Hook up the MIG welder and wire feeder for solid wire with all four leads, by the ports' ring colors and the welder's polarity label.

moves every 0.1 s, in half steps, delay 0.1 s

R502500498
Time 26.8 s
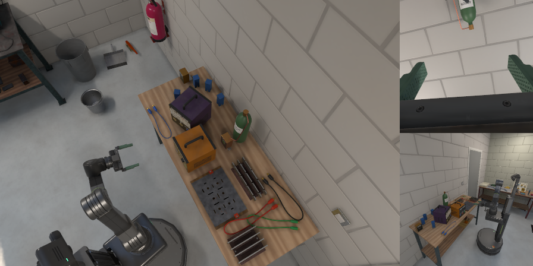C563 R403857395591517538464487592110e386790313

R506500499502500502500
R514504498503502506500
R526508495506502513500
R536510496511504518500
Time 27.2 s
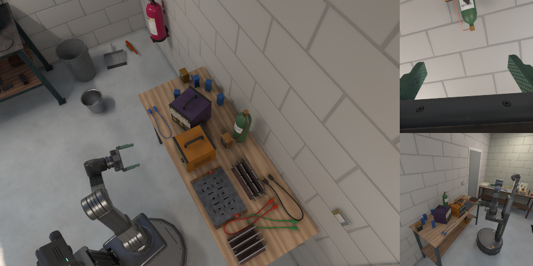C563 R404858395591519537465485592110e387790313

R548514494517508525500
R560522493520510531500
R568524492523512537500
R574526491523514541500
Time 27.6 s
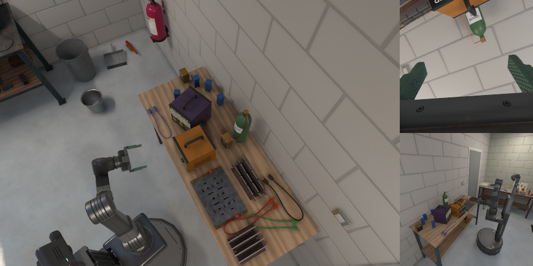C563 R415861394588532535475467591110e392789308

R576526491523518541500
R576526491523520541500
R574526493523522539500
R574526491523524539500
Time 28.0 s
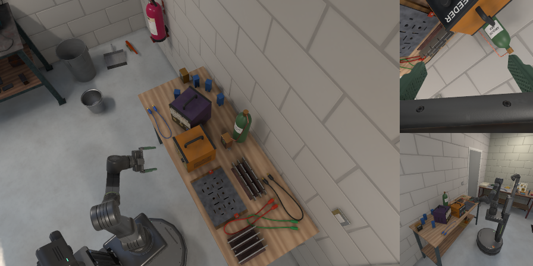C563 R431867393580552531501448585110e398787301

R570524492521524537500
R566522492518524535500
R558520494513522530500
R548516494510518523500
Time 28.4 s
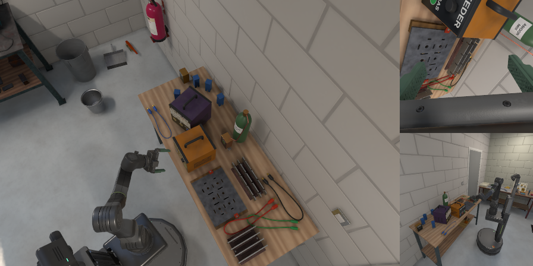C563 R446872392569568527531440574110e400787298

R534512496509514517500
R522508496506510511500
R514504498503506506500
R506500499500502502500
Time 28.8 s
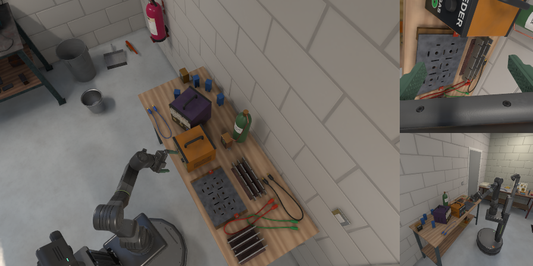C563 R453875391563574524544441567110e401787299

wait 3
R500500498
hold
R499500496
hold
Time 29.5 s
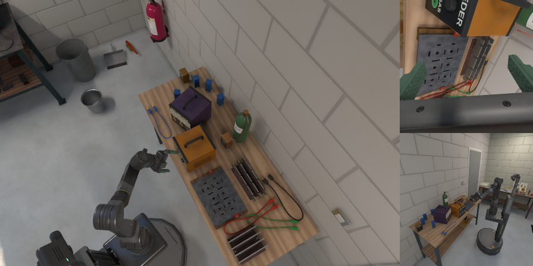C563 R453875391563574524545441567110e401787299

hold
hold
B502497500
B506488500
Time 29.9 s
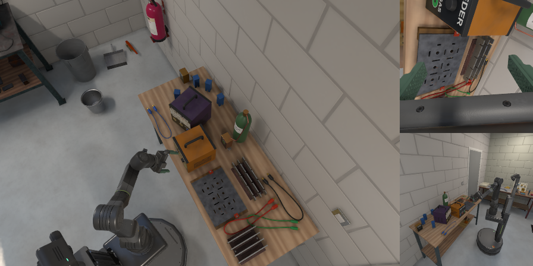C563 R453875391563574524545441567110e401787299

B511475500
B517463500
B522454499
B525448499
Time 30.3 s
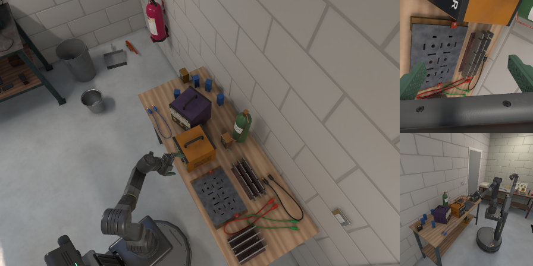C563 R464875385563574524545441567110e411787294

R502500502 B526444500
B527443500
B526445500
B524450499
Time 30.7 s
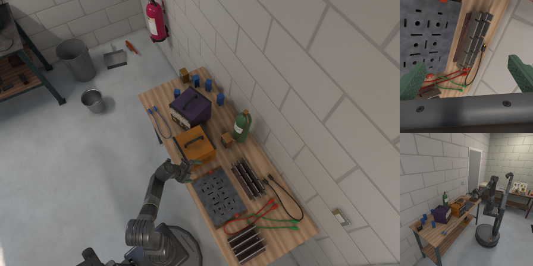C563 R489875375563574524545441567110e434787284

B520457499
B516466500
B511477500
B505490500
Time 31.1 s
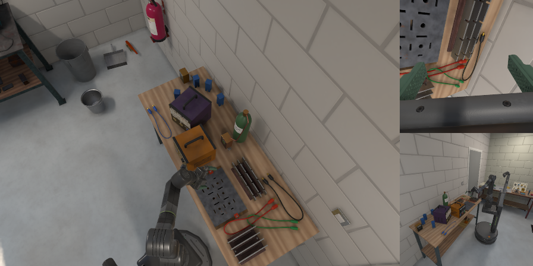C563 R507875367562574524545441567110e454787276

hold
hold
hold
hold
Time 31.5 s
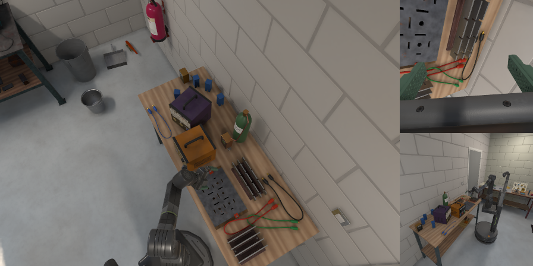C563 R508875367563574524545441567110e456787275

R509504494502504502500
R519508491505508505500
R532512484507514507500
R545518478510520510500
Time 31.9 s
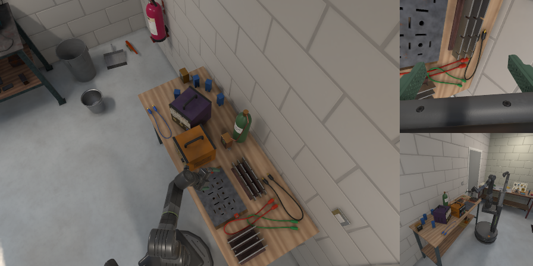C563 R511876365562575523549440564110e456787275

R560526471515526514500
R571532467517532517500
R580536461519538517500
R586538460520540519500
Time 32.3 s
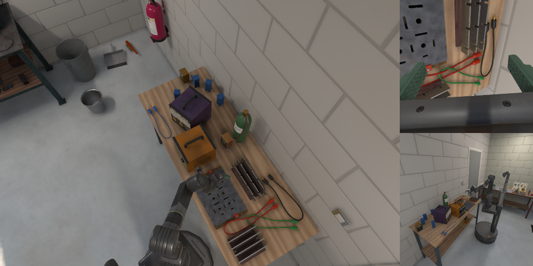C563 R524882359558580519567441545110e458787277

R588538458520542519500
R588538458517542517500
R586538458517544517500
R586536460517544517500
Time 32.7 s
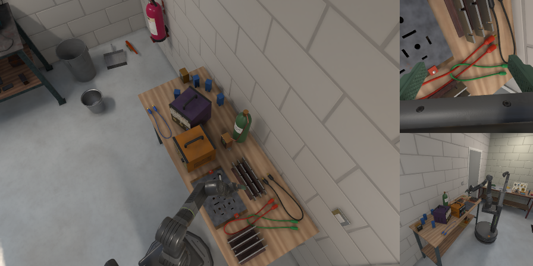C563 R545892350550586513585449509110e467789286

R586538458517544515500
R586538458517544515495
R586538458515546516500
R586538458515546516487
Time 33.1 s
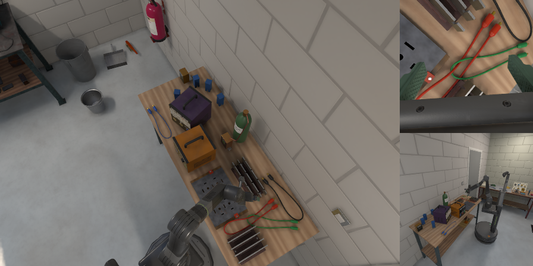C563 R562899342543590509589459478110e476792291

R586540460515546514500
R586542460513546514476
R584542459513546514500
R584542459512546512464
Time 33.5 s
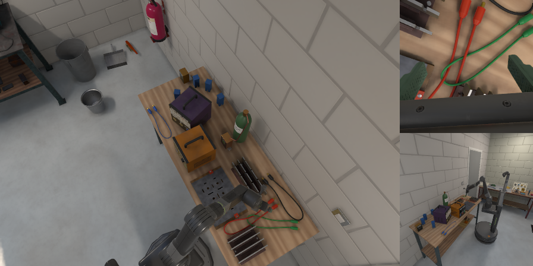C563 R581908334535594505579473445110e492798298

R582542459510546512500
R582544461510546512467
R584542461510548512500
R584542461510548512488
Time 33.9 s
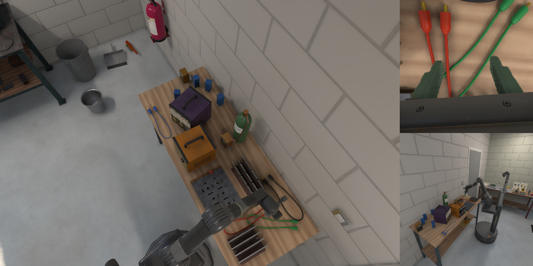C563 R599918325527596502557486419062e509807300

R582542461508548513500
R582542461508546511490
R579540462506544511500
R573536465506542509493
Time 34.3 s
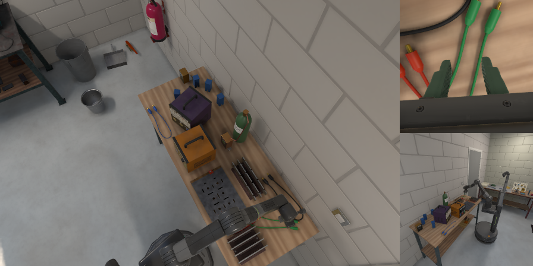C563 R618927317517598500526496404040e527821300

R560530471505536507500
R547524477503528506500
R532516484501520504500
R519510493500512502500
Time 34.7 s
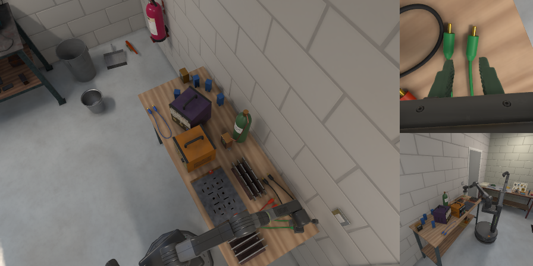C563 R630934311511599500502499400033e540834299

R508502497500506502500
R502498498500502500497
hold
R496498501
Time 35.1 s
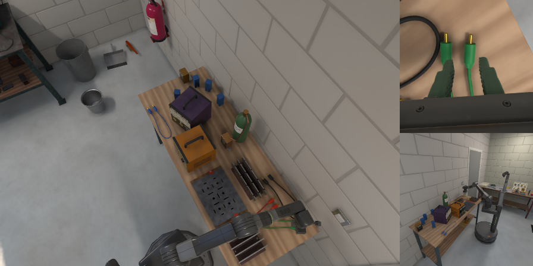C563 R633935311510599499498500400033e543838298

hold
hold
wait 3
R496494503
R494494503
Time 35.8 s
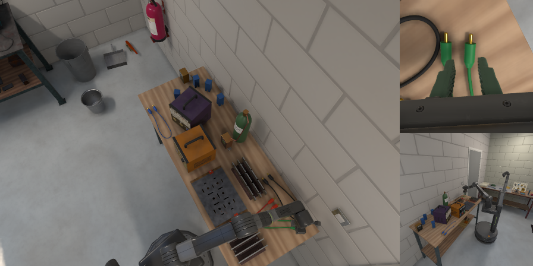C563 R632935311510599499498500400030e543838299

hold
hold
hold
R498504498500504502500
R497512496501508504500
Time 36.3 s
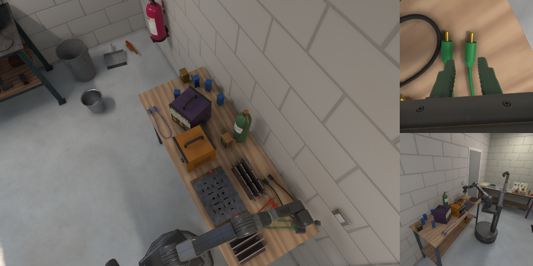C563 R632935311510599499498500400030e542838299

R497522494501514504500
R495530495501516506500
R495534495501514506500
R497532496503510504500
